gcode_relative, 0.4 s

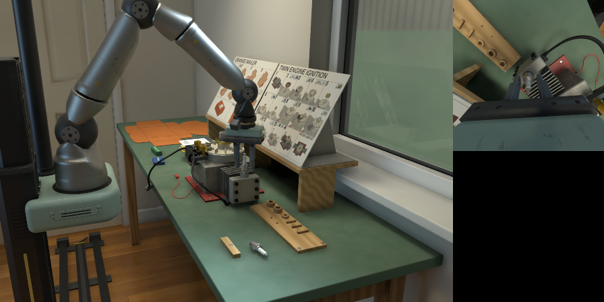R 511 -108 134, 0 0 -100, -81 59 0, 33. Base. Camera 42 -1212 539, 33 90 -29, 94 -35 0

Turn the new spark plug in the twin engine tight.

G91 G1 X-0.1 Y0.4 Z0.4 A0.0 B0.1 C47.9 S33.4
